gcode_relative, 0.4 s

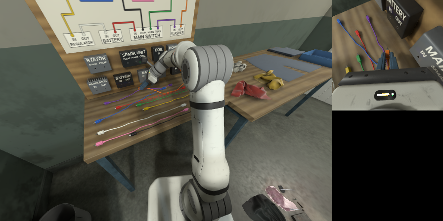R 610 250 876, 1 70 -72, 100 -1 0, 11. Base. Camera 5 144 1255, 71 -5 -70, -7 -100 0

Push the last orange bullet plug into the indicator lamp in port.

G91 G1 X-7.0 Y-88.2 Z31.8 A0.4 B0.0 C-14.9 S0.0
